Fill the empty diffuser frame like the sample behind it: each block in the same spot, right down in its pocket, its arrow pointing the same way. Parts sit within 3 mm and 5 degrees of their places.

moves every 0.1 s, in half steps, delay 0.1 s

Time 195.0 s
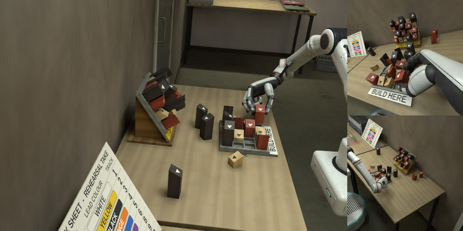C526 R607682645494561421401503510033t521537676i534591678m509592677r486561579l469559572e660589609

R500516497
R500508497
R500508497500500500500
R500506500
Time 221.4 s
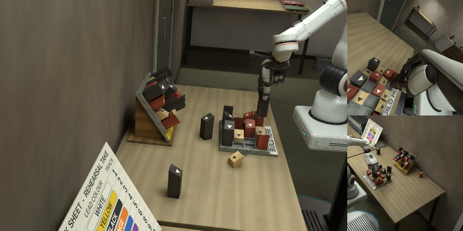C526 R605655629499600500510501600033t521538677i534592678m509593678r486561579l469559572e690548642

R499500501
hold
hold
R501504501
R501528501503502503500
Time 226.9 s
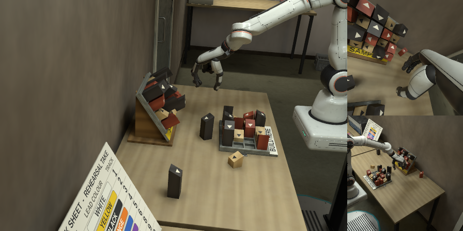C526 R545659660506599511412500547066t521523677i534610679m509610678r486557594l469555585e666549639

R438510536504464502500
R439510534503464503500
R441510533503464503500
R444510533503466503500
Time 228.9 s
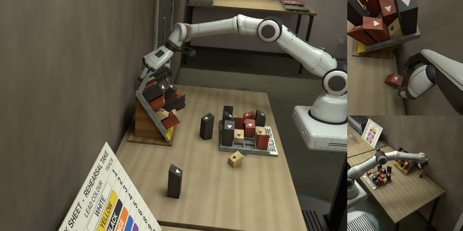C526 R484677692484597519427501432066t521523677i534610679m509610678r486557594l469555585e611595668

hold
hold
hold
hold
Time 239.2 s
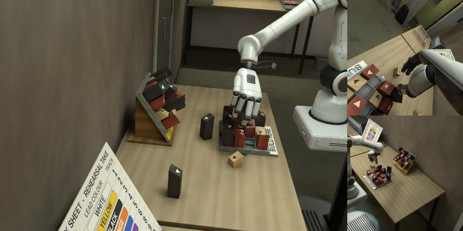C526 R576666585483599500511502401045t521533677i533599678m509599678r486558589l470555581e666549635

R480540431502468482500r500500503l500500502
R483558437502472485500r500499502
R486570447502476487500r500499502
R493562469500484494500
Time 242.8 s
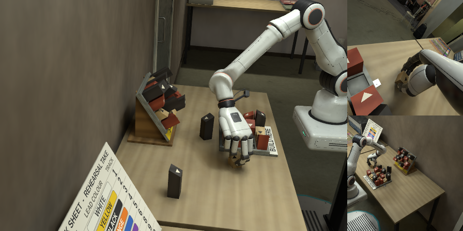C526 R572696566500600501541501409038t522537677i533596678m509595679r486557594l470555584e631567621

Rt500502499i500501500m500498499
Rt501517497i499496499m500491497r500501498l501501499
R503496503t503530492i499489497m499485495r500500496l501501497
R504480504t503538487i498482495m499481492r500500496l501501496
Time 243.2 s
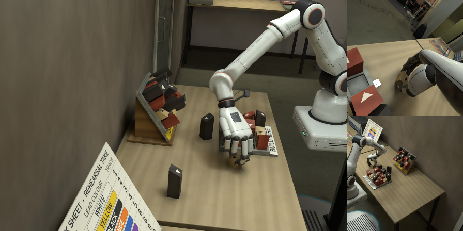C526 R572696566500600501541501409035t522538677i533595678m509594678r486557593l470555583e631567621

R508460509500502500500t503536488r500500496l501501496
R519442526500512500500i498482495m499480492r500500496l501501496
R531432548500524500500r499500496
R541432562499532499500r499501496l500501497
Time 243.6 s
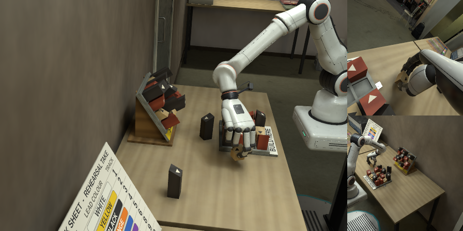C526 R574687570500600501536501407034t522539676i534594678m509594678r486557587l470557578e636562623

R546440567499534499500r500501496l500501497
R546448567501534499500
R546454567501534499500r500501496l500501497
R544464565501532499500
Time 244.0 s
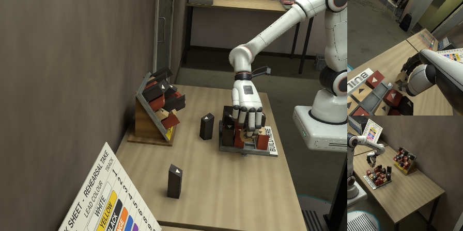C526 R583674584499600499510500401033t522539676i534594678m509594678r486558583l470558575e656552633

R539474560501528499500
R527490541503520497500r499502499l500501499
R516502523503512497500
R507506510
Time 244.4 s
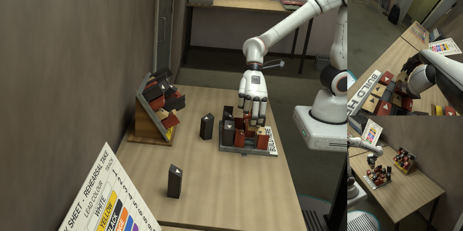C526 R590670595500600499491499400033t522539677i534594678m509594678r486559580l469559573e674548638

Rr500502499
hold
hold
hold
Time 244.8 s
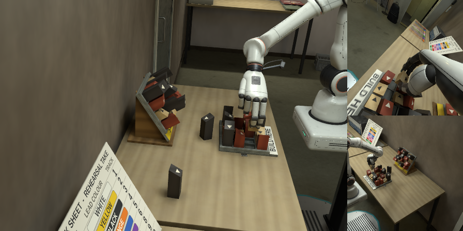C526 R591670595500600500490500400033t522539677i534594678m509594678r486561579l469560572e674548638

hold
R501500501
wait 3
R500514500500498500500
R501544501499496499500
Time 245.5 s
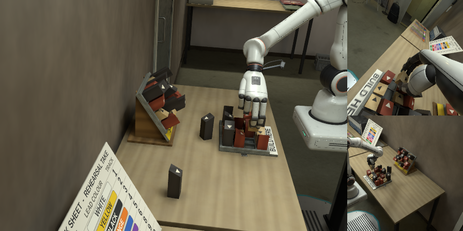C526 R591671595500600500491500400033t522539677i534594678m509594678r486561579l469560572e674548638

R500566503499496499500
R500572503
R501562501
R501540501
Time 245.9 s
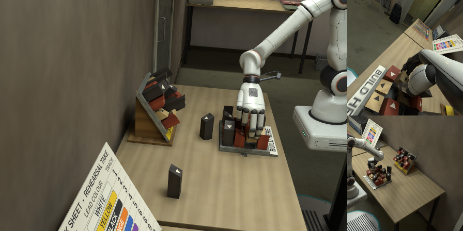C526 R591683595502600500493500400033t522539677i534594678m509594678r486561579l469560572e664549637

R501520501
R501510501500500500500
R503506500
R501506501
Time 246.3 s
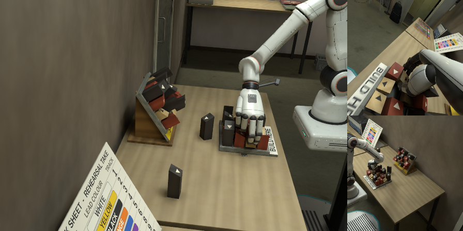C526 R591690595502600500493500400033t522539677i534594678m509594678r486561579l469560572e659551636

R501506501
R501506501
R501506501t502536488
R501506501
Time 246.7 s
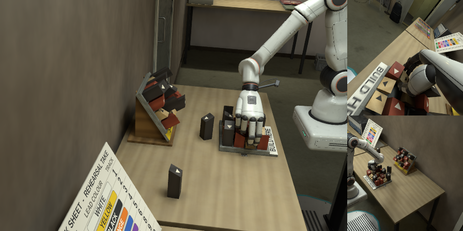C526 R591691595502600500493500400033t522539677i534594678m509594678r486561579l469560572e658551636

R501506501
R501506501
R501508501
R501508501
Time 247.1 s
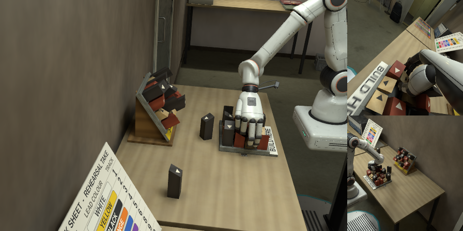C526 R591693595502600500493500400033t521539677i534594678m509594678r486561579l469560572e656552636

R501508501
R501510501
hold
hold
R501500501t501519495i499491498m500490497
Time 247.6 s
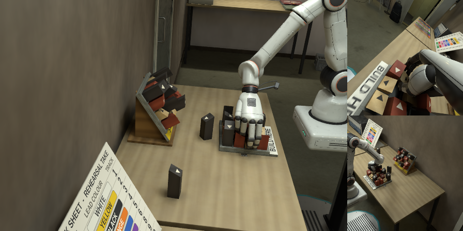C526 R591693595502600500493500400033t522539676i534594678m509593678r486561579l469560572e655552636

R501502501t500501500i500499500m500499500
Rt500499500i500501500m500501500
R501502501t500499500i500502500m500502500
R501498501t500499500i500502500m500502500
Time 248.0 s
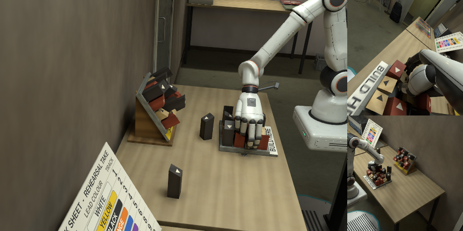C526 R591694595502600500493500400037t521536677i534595678m509595678r486561579l469560572e656552636

R501492501t500498500i500503500m500502500
R501478501t500496500i500504500m500504500r500497504l501497503
R501458501t500497500i500503500r500496505l500498504
R499430501500498500500i500501500r500497510l501497508
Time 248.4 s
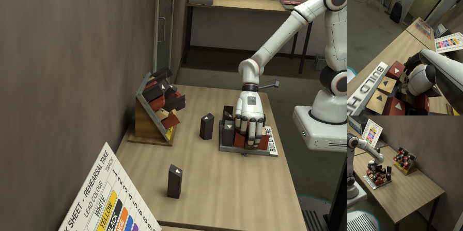C526 R591692595502600500493500400042t521534677i534599678m509598678r486561580l469559573e657551636

R494410505l501499505
R477406513502492496500r500499505
R457416524500486492500r500500503l500500502
R434434534501480486500t500501500r500500503l500500502
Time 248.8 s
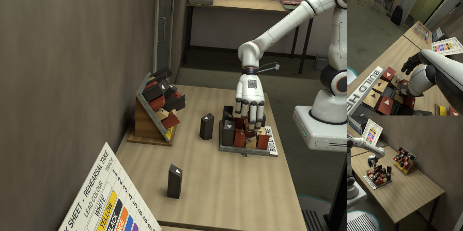C526 R587672597502600500498500400046t521533677i534600678m509600678r486557590l470556580e667549638

R421454541502476485500r500500503l500500502
R411472545502472485500l501500503
R406486546503470483500
R409500546505470485500
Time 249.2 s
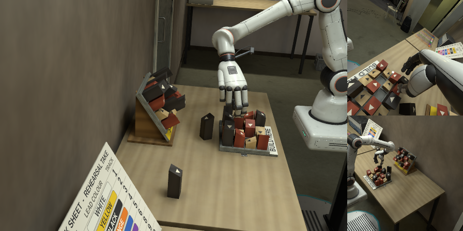C526 R571663606512599502516500401045t522534677i534600678m509600678r486557593l470556583e650554638

R411510545505472485500l500499501
R416520542505474487500
R425528537506476489500
R448530526506482492500
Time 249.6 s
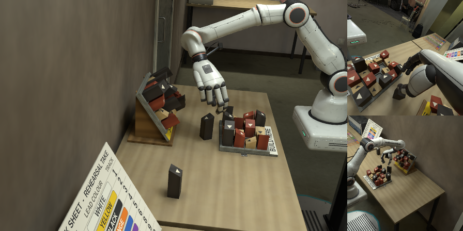C526 R552665615521597508536500407045t522534677i534600678m509600678r486557594l470555585e624570639

R473526515504490496500
R491514505
hold
R501500501
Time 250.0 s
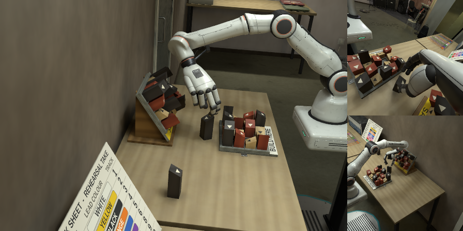C526 R547670618524596511542500409045t522534677i534600678m509600678r486557594l470555585e613581639

hold
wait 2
R501502501t500495500i500504500m500504500
R501506501
R501508501
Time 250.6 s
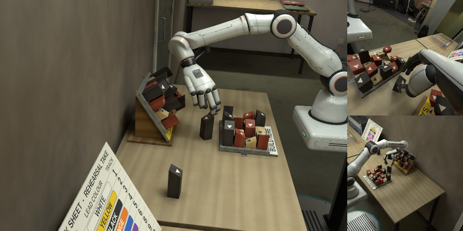C526 R547670618523597512542501409045t522534677i534600678m509600678r486557594l470555585e613581639

R503512500
R503522500
R503528500
R501520501
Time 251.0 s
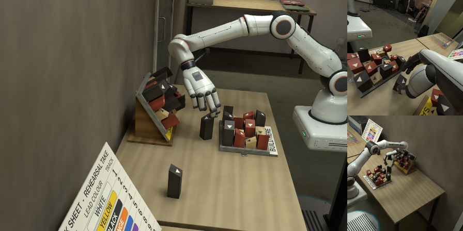C526 R546673618523597512542501409054t521529677i534604678m509604678r486557594l470555585e612582639

hold
hold
hold
R501508501t500505500i500497500m500496500
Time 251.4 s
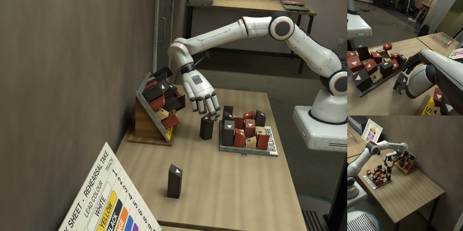C526 R546676618523597512542501409054t521529677i534604678m509604678r486557594l470555585e612583639

R501518501t500507500i500495500m500494500
R503518503i500495500m500494500
R504508502t500505500i500495500m500494500
Rt500505500i500495500m500494500
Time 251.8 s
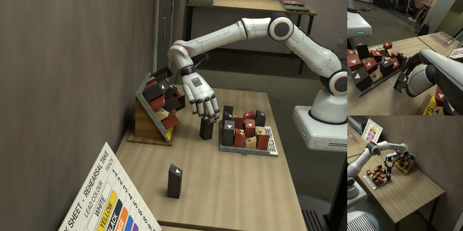C526 R546679618523597512542501409044t521534677i534600678m509599678r486557594l470555585e611584639

R501498501499500501500i500495500m500494500
Rt500500499i500495500m500499499
R501500501t500508498i499497499m499495498l501500499
Rt502523494i498492498m499489496r500501497l501501497
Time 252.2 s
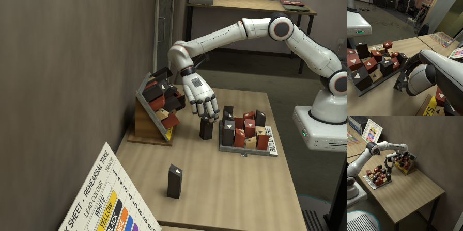C526 R547680618523597511542500409037t522536677i534595678m509595679r486557594l470555585e611584639

Rt503536489i498486496m499483494r500500496l501501496
Rt503538487i498483495m499482493r500500496l501501496
Ri498482494m499481492r500500496l501501496
R503498500r500500496l501501497
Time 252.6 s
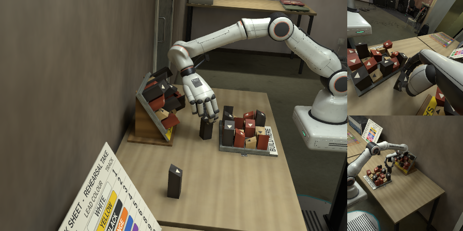C526 R546680618523597511542500409034t522539676i534594678m509594678r486557590l470556581e611584639

Rr500501496l500501497
Rr500501496l500500497
R503498500r499501496l500501497
hold
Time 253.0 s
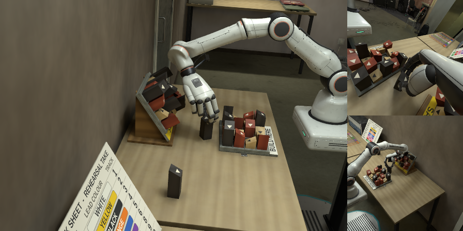C526 R547680618523597511542500409033t522539676i534594678m509594678r487558585l470557577e611584639

Rr499501497l500501497
R503486500
R503464500
R504434502500502500500r500502499l500501499
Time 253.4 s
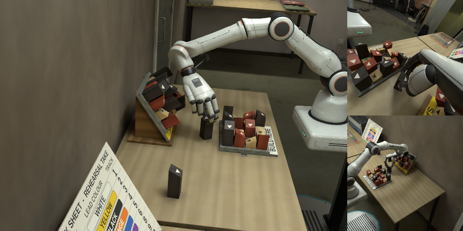C526 R547679618523597511542500409033t521539676i534594678m509594678r486558581l469558573e612584639

R511406503500504500500
R521394502500508500500
R532394503499514499500r500502499
R548402505500522497500
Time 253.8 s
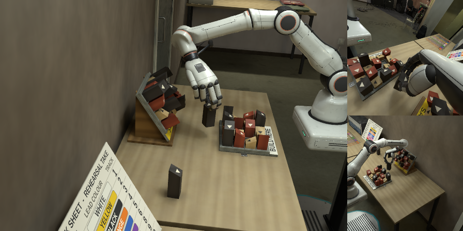C526 R549661618522597510539500408033t521539676i534594678m509594678r486560580l469559572e618576639

R566414507501528499500
R580436507500534500500
R588462506499538499500
R586488508499538499500
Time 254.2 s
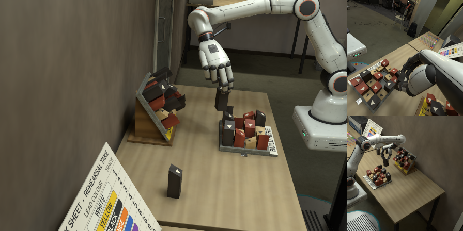C526 R562643619524597506520501402033t521539676i534594678m509594678r486561579l469560572e636561641

R583508507499536499500
R568520505499528499500
R544524503499518499500
R521520502
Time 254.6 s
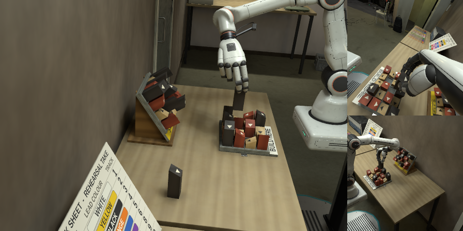C526 R579644620525597498494500400033t521539676i534594678m509594678r486561579l469560572e658551642

R507508502500502500500
R501500501
hold
hold
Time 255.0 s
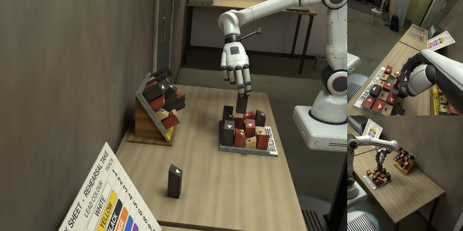C526 R581647620525597497490500401033t521539676i534594678m509594678r486561579l469560572e660550642

R503512500
R504538502500498500500
R506566503
R503582503
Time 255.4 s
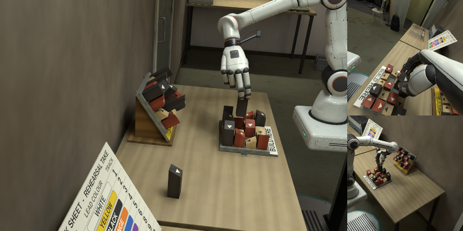C526 R581651620525597498491500400033t521539676i534594678m509594678r486561579l469560572e659551642

R501580501
R503570500500500500500
R503550500
R501532501500498500500
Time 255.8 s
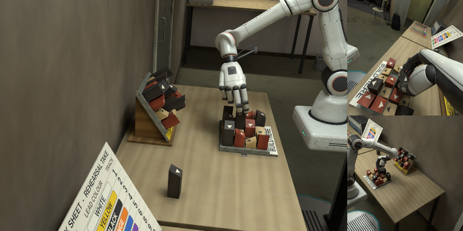C526 R582668620526596498491500400033t521539676i534594678m509594678r486561579l469560572e651554643

R501518501
R501510501
R501506501
R501506501500500500500
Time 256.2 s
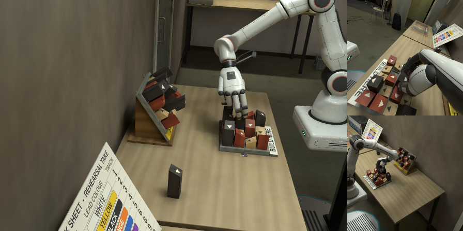C526 R582674620527596498492500400033t521539676i534594678m509594678r486561579l469560572e648555644

R503506500
R501506499
R503506500
hold
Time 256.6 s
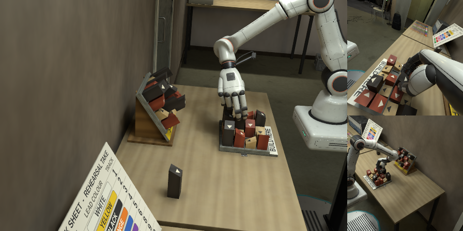C526 R581675620527596498492500400033t521539676i534594678m509594678r486561579l469560572e647555644

hold
R503506500
R503508500
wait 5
R501510501
R500510503
R501510504
R503510503
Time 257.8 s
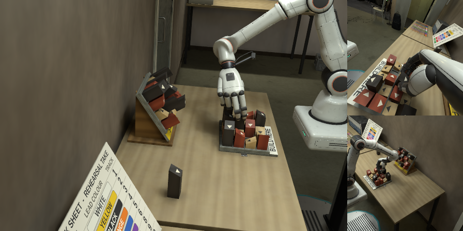C526 R581675620527596498492500400033t521539676i534594677m509594678r486561579l469560572e646556644

hold
R504508502500500500500
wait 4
R501496501
R504494502
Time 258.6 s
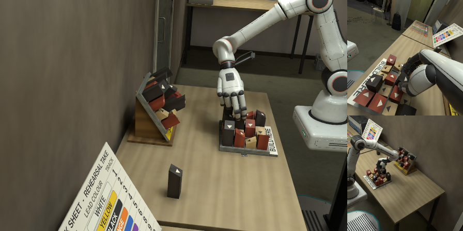C526 R581675620527596498492500400033t521539676i534594677m509594678r486561579l469560572e646556644

R504494502500500500500
R503492503
R501490501
hold
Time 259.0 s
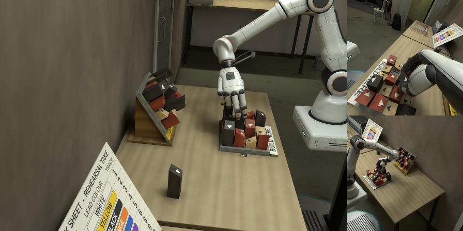C526 R581674621527596498492500400033t521539676i534594677m509594678r486561579l469560572e647555644

hold
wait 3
R504498499501502504500
R504500499500502506500
R504502499
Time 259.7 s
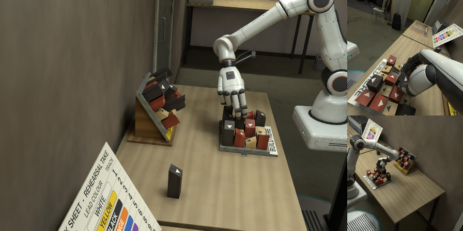C526 R581673620526596498491500400033t521539676i534594677m509594678r486561579l469560572e648555644

R501506501
R501506501
R501506501
R503506500
